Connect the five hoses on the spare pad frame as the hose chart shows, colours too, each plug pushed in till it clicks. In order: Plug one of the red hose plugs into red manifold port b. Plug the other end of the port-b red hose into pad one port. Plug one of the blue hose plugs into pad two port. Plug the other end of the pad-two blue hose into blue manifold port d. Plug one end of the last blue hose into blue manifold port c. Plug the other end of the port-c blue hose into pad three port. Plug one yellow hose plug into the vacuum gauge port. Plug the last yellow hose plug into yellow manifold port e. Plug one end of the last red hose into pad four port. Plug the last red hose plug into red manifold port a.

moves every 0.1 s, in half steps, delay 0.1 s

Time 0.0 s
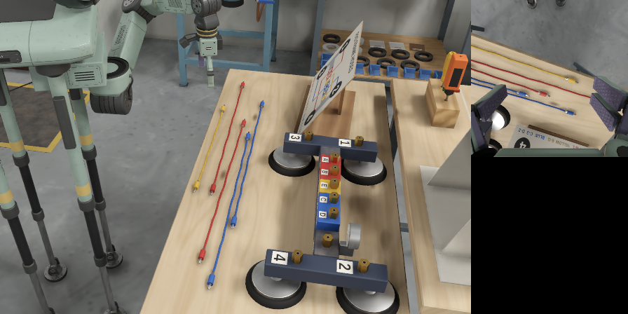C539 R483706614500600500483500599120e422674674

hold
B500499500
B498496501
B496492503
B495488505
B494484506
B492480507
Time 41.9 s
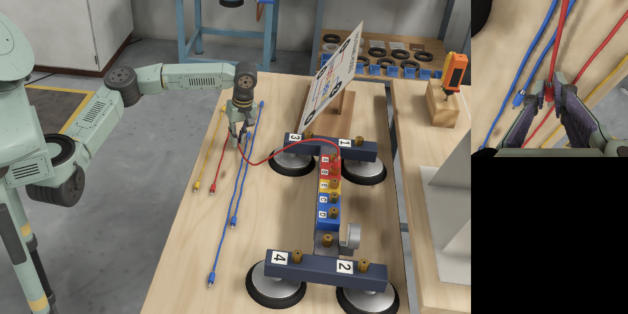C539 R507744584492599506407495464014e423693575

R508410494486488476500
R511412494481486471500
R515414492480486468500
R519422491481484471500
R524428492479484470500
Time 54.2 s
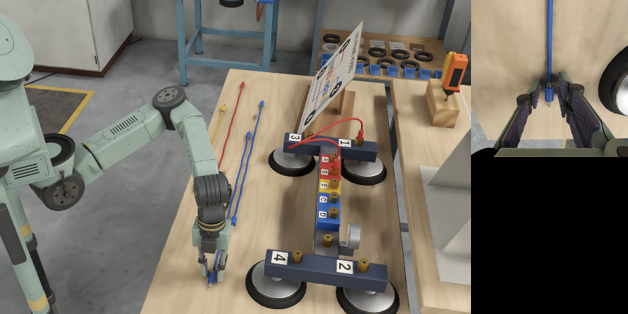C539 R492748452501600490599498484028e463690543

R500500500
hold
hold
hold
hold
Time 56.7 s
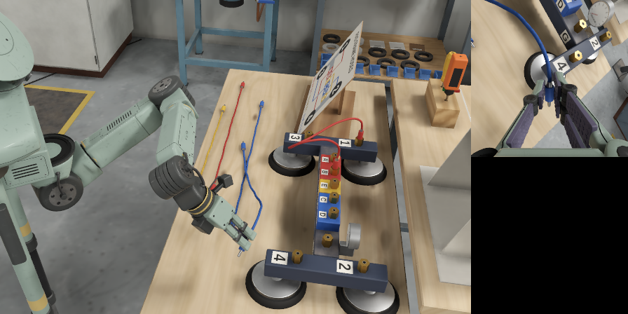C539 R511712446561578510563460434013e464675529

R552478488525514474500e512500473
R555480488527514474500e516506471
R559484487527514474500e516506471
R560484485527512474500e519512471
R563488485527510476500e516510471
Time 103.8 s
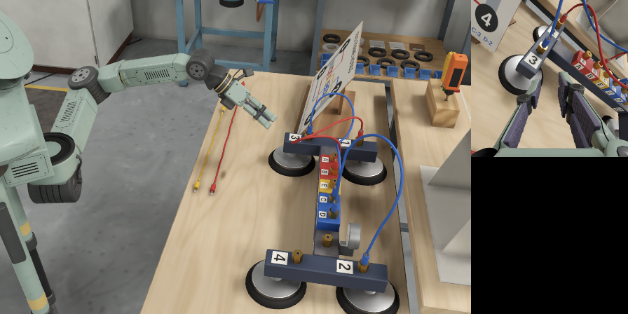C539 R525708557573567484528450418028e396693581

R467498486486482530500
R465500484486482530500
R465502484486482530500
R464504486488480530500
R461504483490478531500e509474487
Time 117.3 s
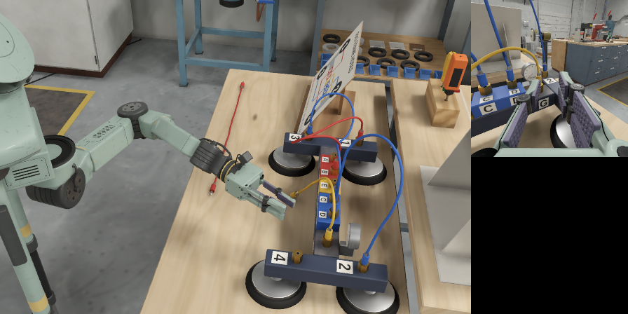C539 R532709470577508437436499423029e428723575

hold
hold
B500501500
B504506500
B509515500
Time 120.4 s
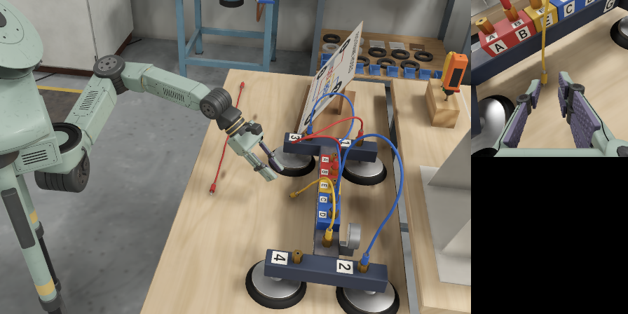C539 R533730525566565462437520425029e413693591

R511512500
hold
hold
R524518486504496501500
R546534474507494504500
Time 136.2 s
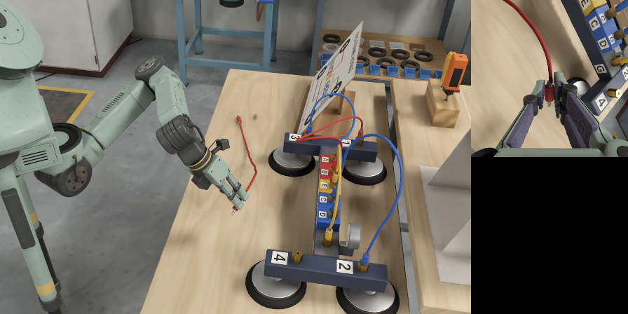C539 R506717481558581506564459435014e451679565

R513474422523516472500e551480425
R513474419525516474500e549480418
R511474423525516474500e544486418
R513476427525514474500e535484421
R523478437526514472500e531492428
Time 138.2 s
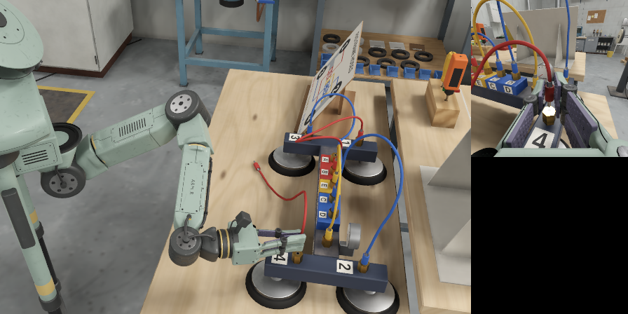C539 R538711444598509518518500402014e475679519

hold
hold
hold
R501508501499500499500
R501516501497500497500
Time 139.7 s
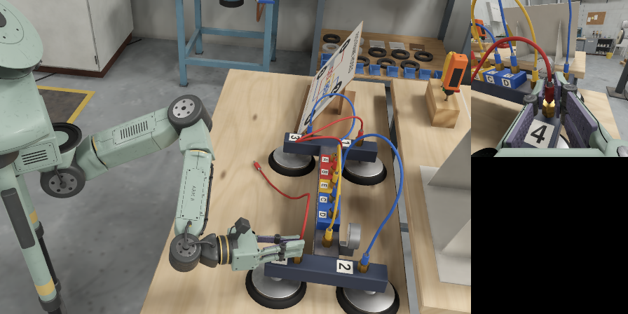C539 R538716444598508518518498402014e476682519

R503526500500500503500
R504532501500500506500
R504538501
R504536501e503508497
R504536501
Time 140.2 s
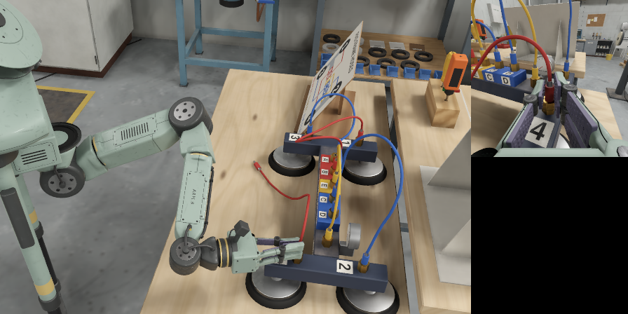C539 R538717444598506518518497402014e477684518

hold
hold
R501514501
R501500501
R501498501502500507500
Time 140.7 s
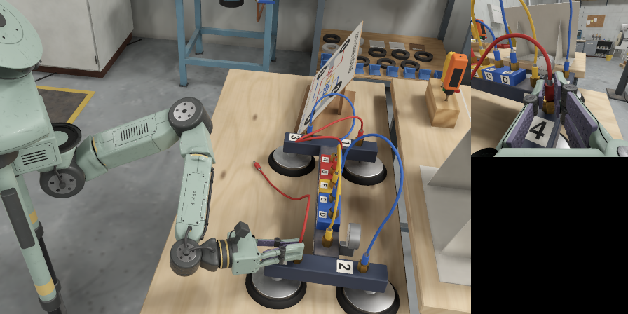C539 R538718444598507518518497402013e477684517

R500498500
hold
hold
hold
R499498501500500500515
hold
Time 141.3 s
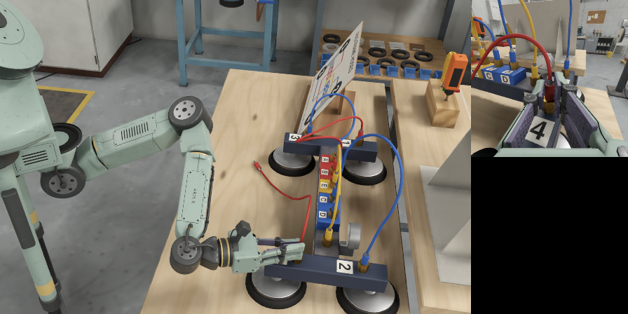C539 R538718444598509518518498402013e477683518

hold
hold
hold
hold
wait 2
R460486496501500501500
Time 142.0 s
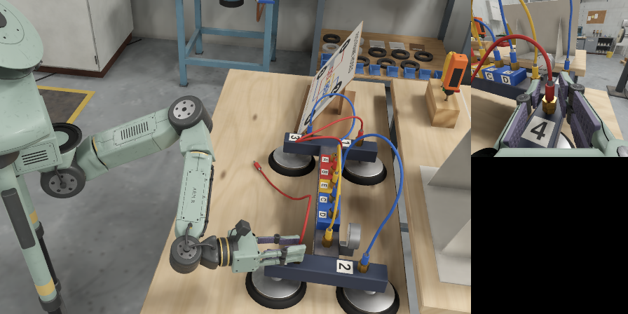C539 R538718444598509518518498402029e476683518

R425468496503500506500
R434450518510502515500
R468440549515504525500
R488434566518504530500e461472589
R495432570520504532500e464490589
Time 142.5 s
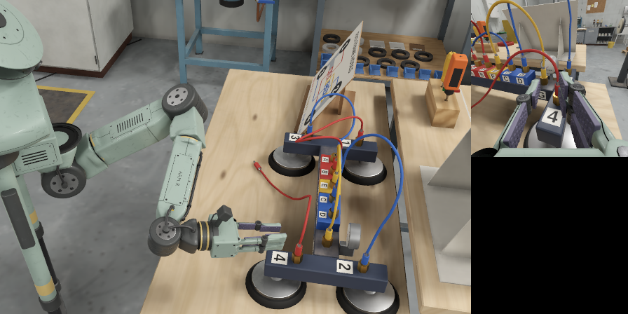C539 R527709448597517517516506402029e472675525

R501438566520506532500e473512579
R502442568518506530500e471508569
R501448569517506532500e465496561
R500452568518508530500
R498458569518510530500
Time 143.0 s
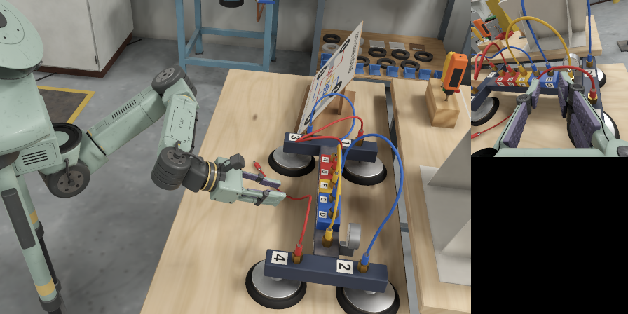C539 R526692466589542517505527404029e463675545

R500468571517510532500
R500476568515512531500
R500480568515512531500
R500482568515514531500
R501486566514514532500
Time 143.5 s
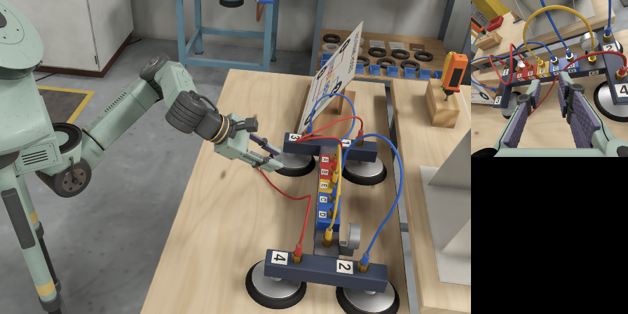C539 R526684485576563516485540410029e454673557

R500494571514514532500e487508520
R498502569512516531500e487508520
R500510568511516529500e478500521
R500514568510518531500
R498522569510518531500
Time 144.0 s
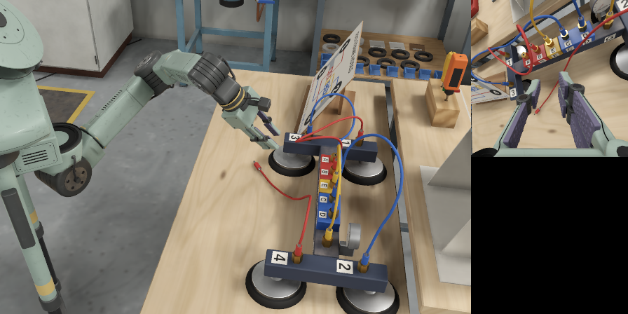C539 R526683503558580515461543419029e449674563

R498530567508518529500
R498538567507520531500
R500544568504522531500
R500550568504522531500e489514517
R500556568504520528500e485506516
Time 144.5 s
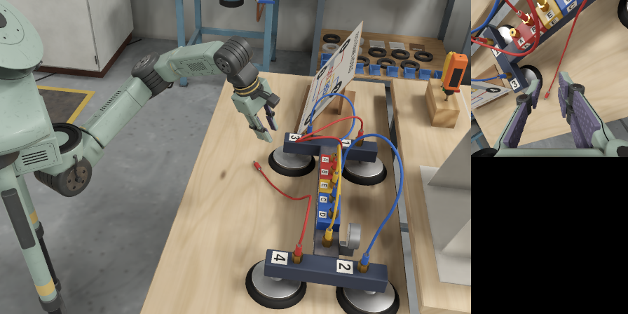C539 R526691521535593512436533431029e447678568

R498560567502520530500
R498566567501522528500e496520513
R498574567498524528500e492510512
R497578568498522528500e493508510
R497580565498522528500e502520507
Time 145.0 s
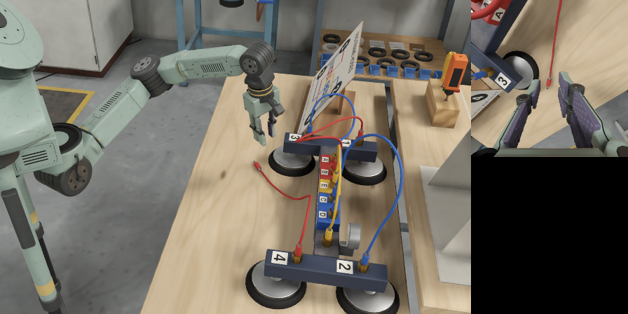C539 R526709539511599508416514447029e444682572

R498584561497522527500e506518503
R497586544496516519500e502520507
R497578524499508510500
R497552509
R499518501
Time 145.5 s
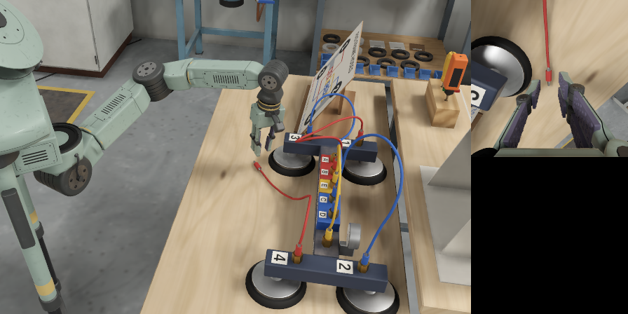C539 R525731552492600505408495461029e445688574

hold
hold
R500532500
R499562501
R499570501
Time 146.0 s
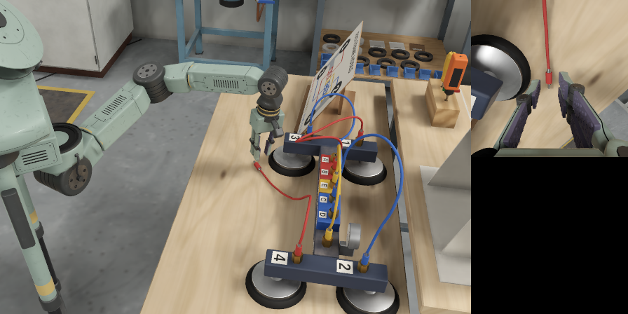C539 R525737552492599506408495461029e445692576

R497554500
R499534499
R500518500
R500508500
hold
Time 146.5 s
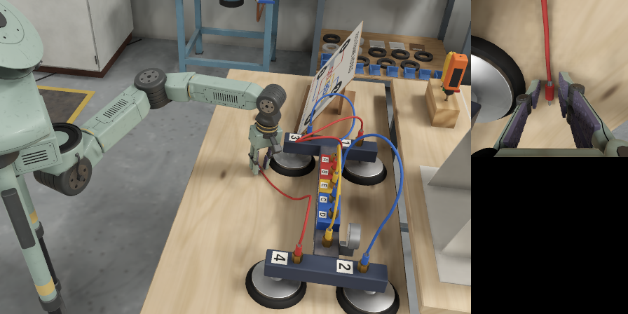C539 R525748552492600506408495461029e444696577

hold
R500500500500500500472
hold
hold
hold
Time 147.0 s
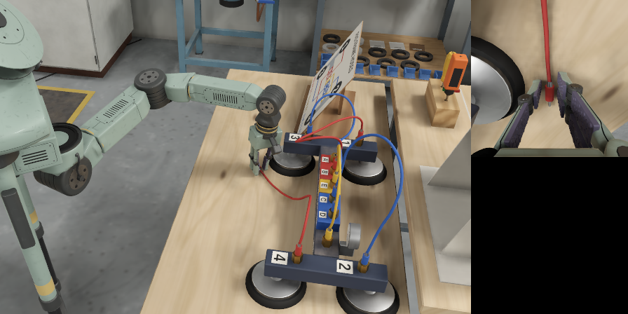C539 R525748552492600506408495461018e444696577

hold
hold
hold
hold
hold
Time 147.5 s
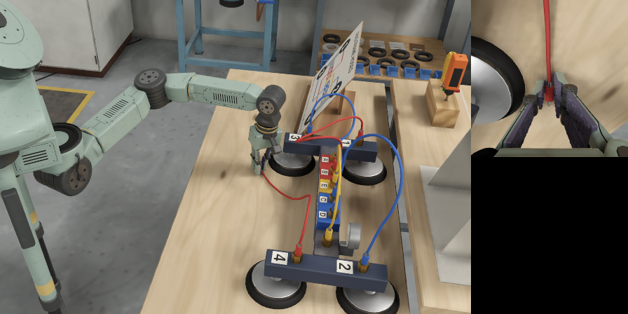C539 R525748552492600506408495461014e444696577

hold
R501466499500498500500
R504432498500494497500
R508420494498482493500
R514432491497470489500
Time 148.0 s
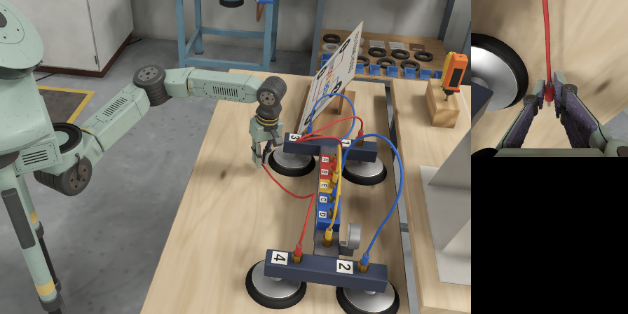C539 R525737552494600505411497455014e444691576

R517440488495466487500
R518442487497466486500
R518448487494466483500
R517452488491468481500
R517454488488470478500
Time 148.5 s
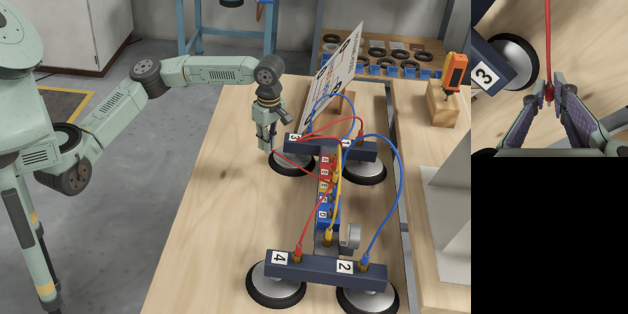C539 R530724549506600500427504432014e443685574

R517458488488474475500
R518464489488476475500
R518466489486478474500
R517470488483480471500
R517472488482482470500
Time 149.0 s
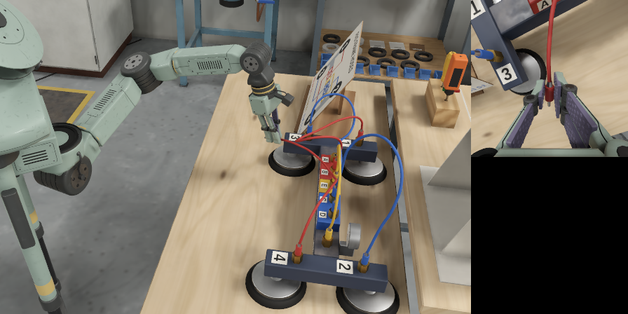C539 R534713546529595492446509416014e436683578

R515476490482486470500
R515482490482488470500
R515484490482490467500
R514486491482490467500
R514490491482492467500
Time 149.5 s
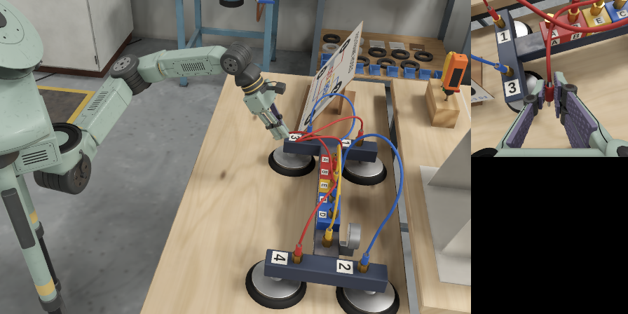C539 R538708543556581483460508409014e427689585

R514492491480496465500
R514494491480498465500e467566524
R512496492482498467500e471566519
R511496491483498465500e475572515
R511498491485498464500
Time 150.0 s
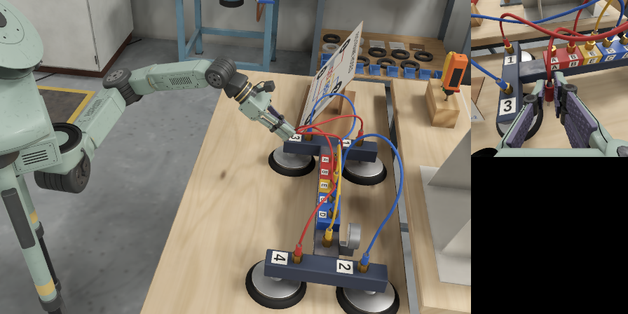C539 R542706540580554473466503406014e417707592

R512500492485498464500
R511502491485500464500
R510502493485500464500
R512502492486500465500
R529500486488502469500
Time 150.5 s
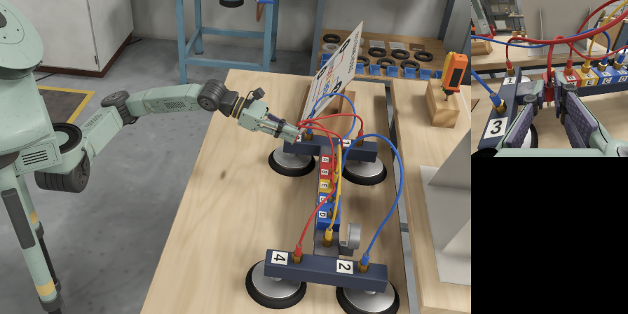C539 R545706538592521468467501405014e413729592

R550500478491502475500
R566498474494500486500
R573496475
R571494476
R571494476
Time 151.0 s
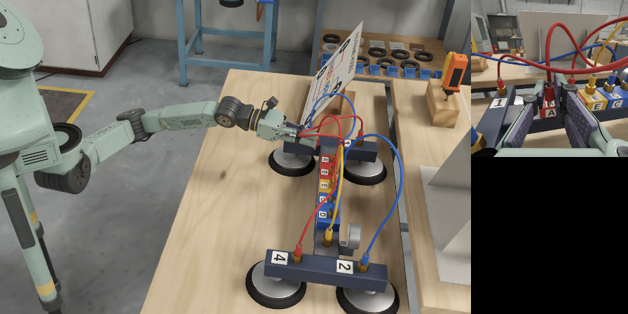C539 R559705533594509466466499406014e424736587

R563494479
R546494486
R525496493e522488491
R508498497e507492498
hold
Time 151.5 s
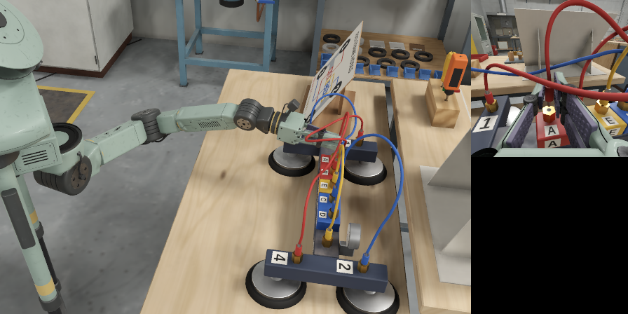C539 R572704528594509467467499406014e437732582

hold
hold
hold
hold
hold
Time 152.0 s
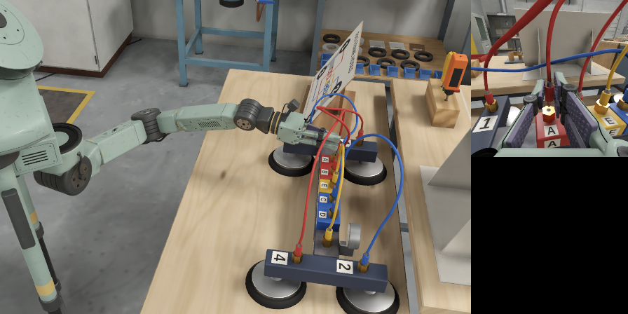C539 R571704528594509467467500406014e437732582

hold
hold
hold
hold
hold
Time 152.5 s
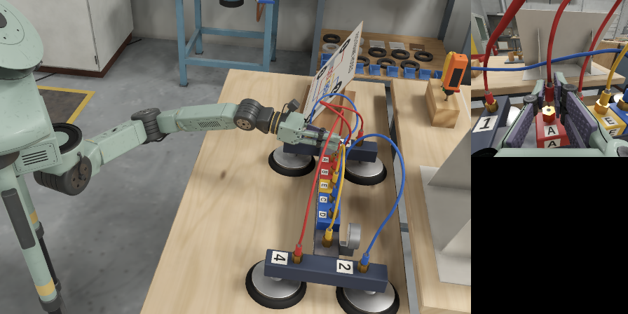C539 R571704528594509467467500406014e437732582

hold
R501508501
R501514501497500500500
R501518501
R500516500
R500516500
R501516501
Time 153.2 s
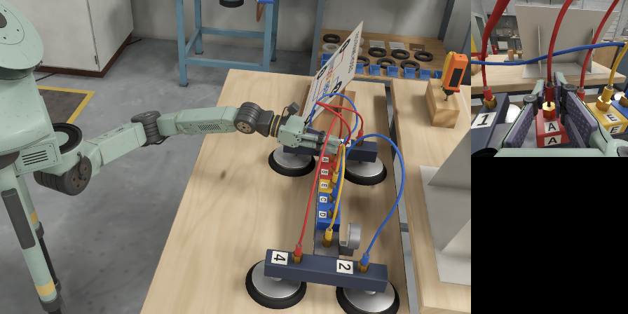C539 R572707528594508467467498406014e436735582

R503514500
hold
R503510500
hold
hold
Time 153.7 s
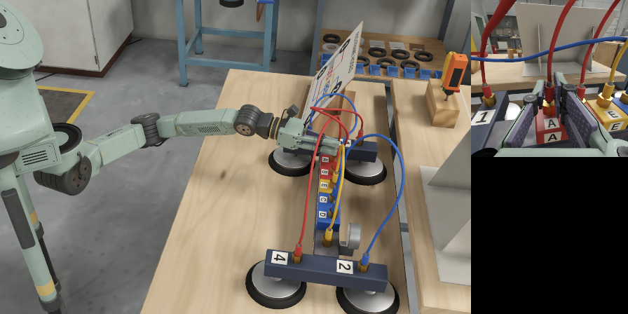C539 R571709528594508467467498406014e436736581

R503512500
R503520500500500503500
R503526500
R503532500
R504538498
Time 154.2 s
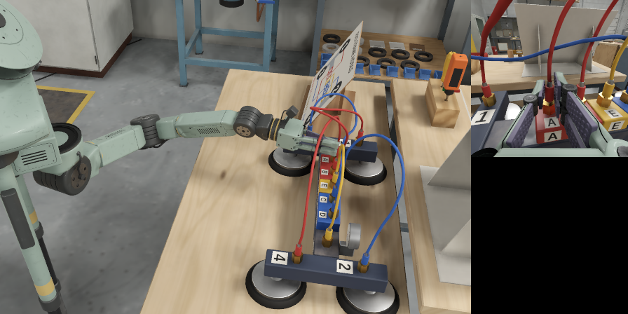C539 R571709528594507467467499406014e436737581

R506544500
R506536500502500510500
hold
hold
R503516500500500508500
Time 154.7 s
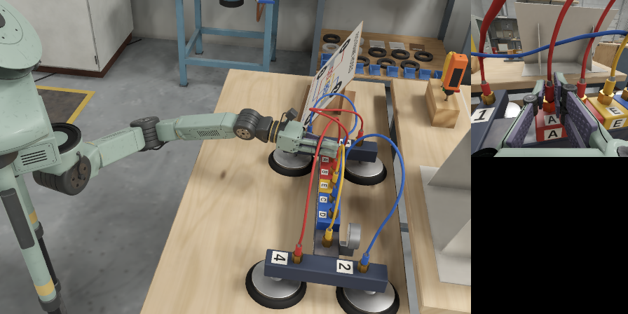C539 R571711528594506467467499406014e436739581

R503500500502500507500
R503496500
hold
hold
R500496500499500499514
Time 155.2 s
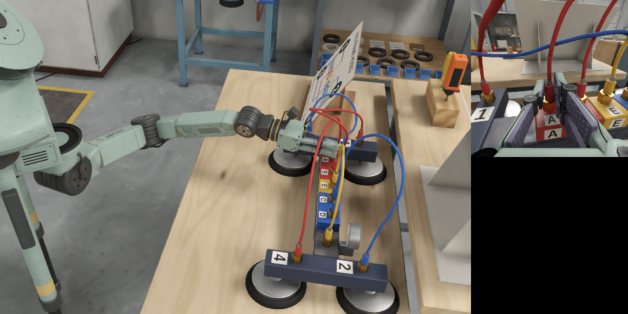C539 R572711528594509466466498406014e436737581

Re499496501
hold
hold
hold
hold
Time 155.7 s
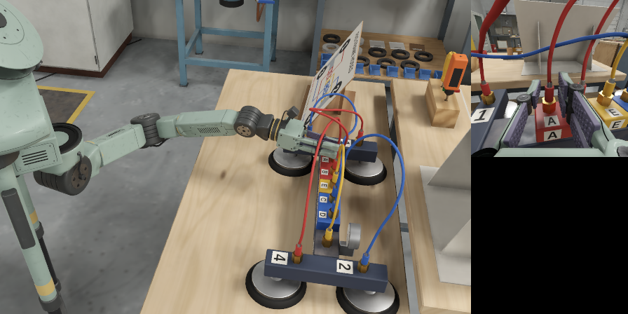C539 R572710528594509466466498406028e436736581

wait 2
R459492514
R417482527
R392480531
R392486522e406508530
R396492518e406506525
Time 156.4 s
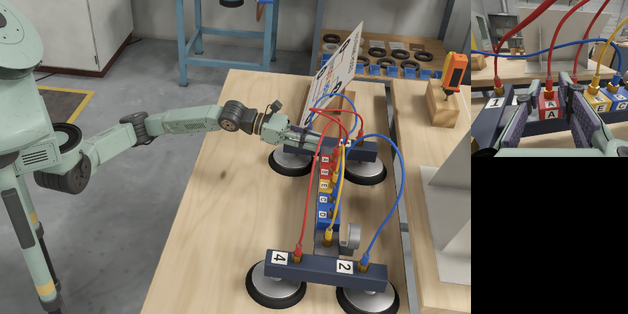C539 R555707534594508467467498406028e419739588

R394492517501500501540e405506520
R392490517501500501540e400504516
R393486515499502501540e401500509
R393484515499502501540e394498505
R399484515500502500540e400494499
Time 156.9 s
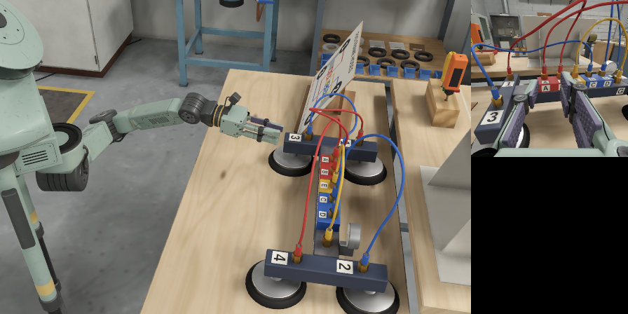C539 R530705538594509467467498406038e399741591

R438490508501502501534
hold
R499500499
R500500500500500500500
hold
